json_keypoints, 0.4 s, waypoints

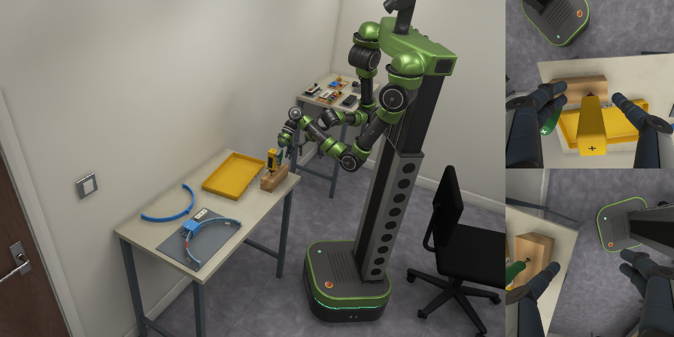R 305 -119 1015, 0 0 -100, -98 19 0, 87, tips 0 -53 146, 12 52 146, -12 52 146. L 469 -21 1049, 0 0 -100, 71 71 0, 65, tips 0 42 145, 12 -41 147, -12 -41 147. Base. Camera 784 1633 2132, -8 -82 -57, -100 7 4
{"right": {"points": [304.5, -119.5, 1134.9, 357.6, -129.5, 1015.1, 252.2, -109.3, 1014.7], "thumb": [0.0, -52.9, 145.6], "index": [11.5, 51.6, 146.5], "middle": [-11.5, 51.6, 146.5]}, "left": {"points": [468.6, -21.6, 1169.0, 499.0, 8.7, 1049.1, 438.7, -51.4, 1048.8], "thumb": [0.0, 41.6, 145.3], "index": [11.5, -40.6, 146.5], "middle": [-11.5, -40.7, 146.5]}, "base": [0.0, 0.0, 0.000]}

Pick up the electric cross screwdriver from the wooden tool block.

{"right": {"points": [305.2, -120.2, 1134.6, 358.2, -130.1, 1014.7, 252.8, -109.9, 1014.5], "thumb": [0.0, -53.1, 145.5], "index": [11.5, 51.9, 146.4], "middle": [-11.5, 51.9, 146.4]}, "left": {"points": [511.1, -55.4, 1135.9, 528.4, -30.6, 1016.0, 493.9, -79.1, 1015.8], "thumb": [0.0, 28.8, 144.3], "index": [11.5, -30.5, 146.0], "middle": [-11.5, -30.5, 146.0]}, "base": [0.5, 0.2, 0.000]}
